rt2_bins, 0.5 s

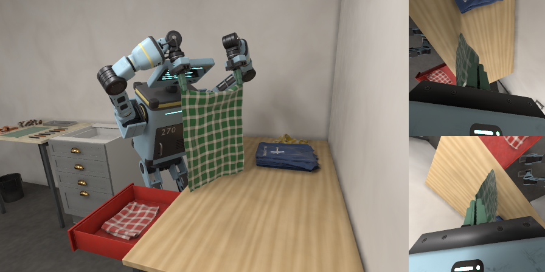R 431 -125 1333, 28 0 -96, -96 0 -28, 2. L 434 204 1332, 28 0 -96, 96 1 28, 2. Base. Camera 1383 -716 1448, -78 56 -29, 60 80 -5

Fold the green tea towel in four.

0 125 128 146 128 125 128 252 124 127 147 129 124 128 255 128 128 128
